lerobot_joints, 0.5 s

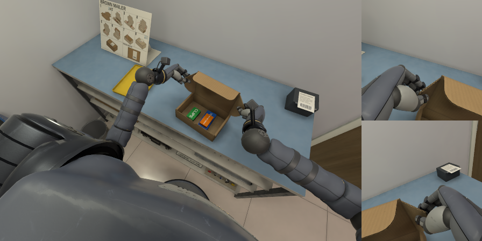R joints 44 35 -78 121 -10 -81 142, 527 -49 970, 54 57 -62, 74 -67 4, 0, tips 15 39 123, 21 53 126, 4 51 125, -12 49 121, -27 49 109. L joints 8 18 6 109 43 -60 38, 576 217 970, 30 -73 -62, -93 -36 -4, 0, tips 16 -40 124, 22 -55 126, 4 -51 125, -12 -47 121, -27 -50 110. Torso joints 757. Base. Head 26 60. Camera 109 29 1452, 45 22 -87, 44 -90 0
{"right_j1.pos": 44.3, "right_j2.pos": 35.2, "right_j3.pos": -77.5, "right_j4.pos": 121.3, "right_j5.pos": -9.8, "right_j6.pos": -80.9, "right_j7.pos": 142.1, "right_grip.pos": 0, "right_thumb_x.pos": 14.6, "right_thumb_y.pos": 39.2, "right_thumb_z.pos": 123.5, "right_index_x.pos": 20.6, "right_index_y.pos": 52.9, "right_index_z.pos": 125.6, "right_middle_x.pos": 3.7, "right_middle_y.pos": 51.4, "right_middle_z.pos": 125.1, "right_ring_x.pos": -12.3, "right_ring_y.pos": 49.5, "right_ring_z.pos": 121.1, "right_little_x.pos": -27.2, "right_little_y.pos": 49.0, "right_little_z.pos": 109.4, "left_j1.pos": 7.9, "left_j2.pos": 17.6, "left_j3.pos": 5.6, "left_j4.pos": 108.6, "left_j5.pos": 43.2, "left_j6.pos": -59.9, "left_j7.pos": 38.2, "left_grip.pos": 0, "left_thumb_x.pos": 15.8, "left_thumb_y.pos": -40.2, "left_thumb_z.pos": 124.2, "left_index_x.pos": 21.7, "left_index_y.pos": -55.1, "left_index_z.pos": 125.7, "left_middle_x.pos": 3.9, "left_middle_y.pos": -51.2, "left_middle_z.pos": 124.8, "left_ring_x.pos": -12.2, "left_ring_y.pos": -47.5, "left_ring_z.pos": 121.0, "left_little_x.pos": -27.1, "left_little_y.pos": -49.7, "left_little_z.pos": 109.6, "t1.pos": 757.2, "forward.pos": 0.0, "left.pos": 0.0, "turn_left.pos": 0.0, "pan.pos": 26.1, "tilt.pos": 60.0}

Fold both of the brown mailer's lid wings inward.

{"right_j1.pos": 39.1, "right_j2.pos": 18.6, "right_j3.pos": -75.5, "right_j4.pos": 112.5, "right_j5.pos": -22.7, "right_j6.pos": -100.3, "right_j7.pos": 148.7, "right_grip.pos": 0, "right_thumb_x.pos": 16.8, "right_thumb_y.pos": 54.9, "right_thumb_z.pos": 117.5, "right_index_x.pos": 20.6, "right_index_y.pos": 41.7, "right_index_z.pos": 121.6, "right_middle_x.pos": 4.3, "right_middle_y.pos": 47.7, "right_middle_z.pos": 123.2, "right_ring_x.pos": -12.1, "right_ring_y.pos": 48.1, "right_ring_z.pos": 120.2, "right_little_x.pos": -27.3, "right_little_y.pos": 49.6, "right_little_z.pos": 109.4, "left_j1.pos": 0.1, "left_j2.pos": 5.9, "left_j3.pos": 0.2, "left_j4.pos": 119.1, "left_j5.pos": 8.6, "left_j6.pos": -54.3, "left_j7.pos": 65.0, "left_grip.pos": 0, "left_thumb_x.pos": 16.9, "left_thumb_y.pos": -56.9, "left_thumb_z.pos": 117.9, "left_index_x.pos": 20.7, "left_index_y.pos": -45.0, "left_index_z.pos": 121.9, "left_middle_x.pos": 3.9, "left_middle_y.pos": -48.2, "left_middle_z.pos": 123.8, "left_ring_x.pos": -12.2, "left_ring_y.pos": -46.7, "left_ring_z.pos": 120.8, "left_little_x.pos": -27.1, "left_little_y.pos": -49.6, "left_little_z.pos": 109.6, "t1.pos": 757.0, "forward.pos": 0.0, "left.pos": 0.0, "turn_left.pos": 0.0, "pan.pos": 26.1, "tilt.pos": 60.0}
